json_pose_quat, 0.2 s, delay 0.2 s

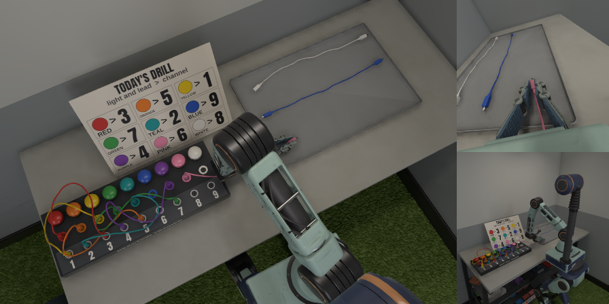R 416 -162 25, 9 -86 -50, -100 -10 0, 11. Base. Camera 88 214 1178, 31 -15 -94, -45 -89 -1
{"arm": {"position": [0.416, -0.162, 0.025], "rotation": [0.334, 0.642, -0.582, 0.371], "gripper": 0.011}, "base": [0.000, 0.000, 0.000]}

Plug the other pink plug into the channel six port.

{"arm": {"position": [0.419, -0.138, 0.066], "rotation": [0.308, 0.659, -0.596, 0.340], "gripper": 0.000}}
